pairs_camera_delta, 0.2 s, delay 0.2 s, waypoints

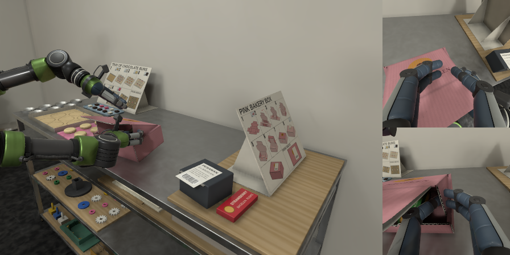R -196 26 906, 46 -11 88, 88 19 -43, 0, tips 0 -11 144, 12 2 143, -12 5 142. L -251 -83 895, 69 49 53, 46 26 -85, 16, tips 0 17 145, 12 -15 146, -12 -16 147. Base. Camera 463, 2 -94 -35

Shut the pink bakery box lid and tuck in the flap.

R: position x=-1 y=-1 z=+0 rotation rx=+0.1 ry=+0.0 rz=-0.3 grip=+1 thumb thumb_x=+0 thumb_y=+20 thumb_z=-10 index index_x=+0 index_y=-22 index_z=-14 middle middle_x=+0 middle_y=-5 middle_z=-2 | L: position x=+16 y=-1 z=+29 rotation rx=-7.0 ry=-8.9 rz=+4.8 grip=+1 thumb thumb_x=+0 thumb_y=+0 thumb_z=+0 index index_x=+0 index_y=+0 index_z=+0 middle middle_x=+0 middle_y=+0 middle_z=+0 | base forward=+0 left=+0 turn_left=+0.0
